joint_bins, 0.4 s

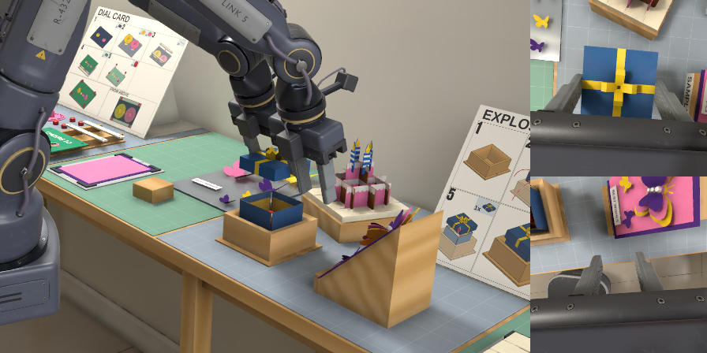R joints -21 23 -38 102 4 37 -29, 507 -298 193, 32 6 -95, 18 -98 0, 42. L joints -28 59 16 73 -60 61 82, 570 -79 165, 41 10 -91, 24 -97 0, 87. Torso joints 529. Camera -176 -1228 613, 51 80 -33, 85 -52 6

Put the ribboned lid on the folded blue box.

129 129 128 127 129 128 128 189 127 131 115 151 110 97 157 199 128
